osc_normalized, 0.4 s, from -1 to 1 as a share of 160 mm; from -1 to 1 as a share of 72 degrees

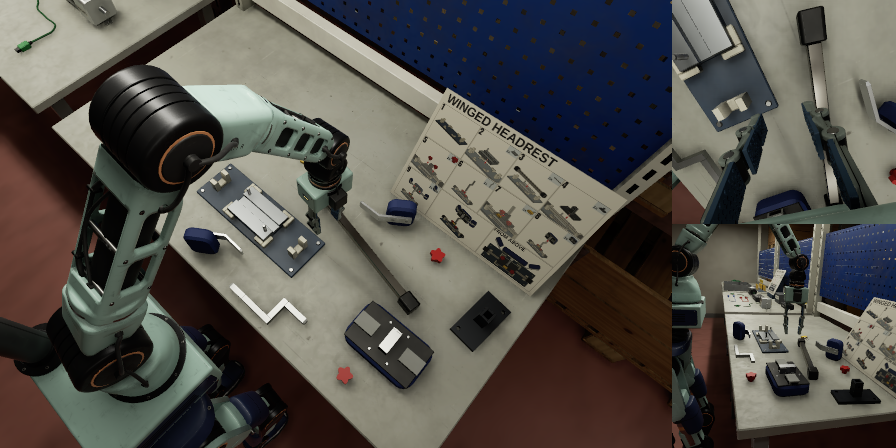R 474 -12 958, 0 0 -100, 99 -14 0, 46. Base. Camera 165 -324 1830, 33 30 -90, 68 -73 0

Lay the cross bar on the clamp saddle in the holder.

[0.196, -0.442, 0.018, 0.003, 0.001, -0.046, 0.33, 0.000, 0.000, 0.000]
